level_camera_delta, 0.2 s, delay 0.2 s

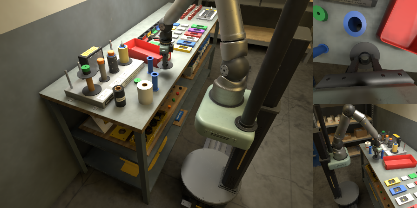R 44 610 1049, 0 100 0, 22 0 98, 36. Base. Camera 1546, -1 67 74, 100 1 0

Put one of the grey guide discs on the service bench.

R499554499500500500490 B500500500
